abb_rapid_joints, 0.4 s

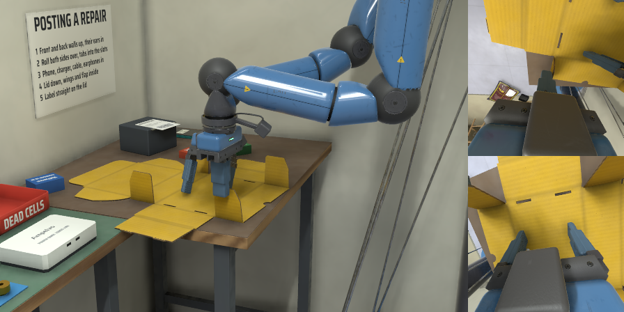R joints -38 24 57 19 -63 -50, 476 173 19, 6 41 -91, 99 -14 0, 84. L joints 12 -5 107 1 -102 -20, 394 280 70, 0 -2 -100, -14 -99 2, 0. Torso joints 745. Base. Camera -40 1342 492, 34 -89 -29, -93 -36 0
T_ROB_R: MoveAbsJ [-37.7,23.7,56.6,18.9,-63.5,-50.3], vmax, fine, tool0;
T_ROB_R: g_MoveTo 84.3;
T_ROB_L: MoveAbsJ [12.3,-4.9,106.6,1.0,-102.2,-20.3], vmax, fine, tool0;
T_ROB_L: g_MoveTo 0.0;
Set_torso [745.1];
Set_base [0.0,0.0,0.0];

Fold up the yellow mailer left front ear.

T_ROB_R: MoveAbsJ [-37.9,24.2,54.4,19.1,-61.8,-50.8], vmax, fine, tool0;
T_ROB_L: MoveAbsJ [7.8,-6.5,102.3,7.3,-97.8,-15.2], vmax, fine, tool0;
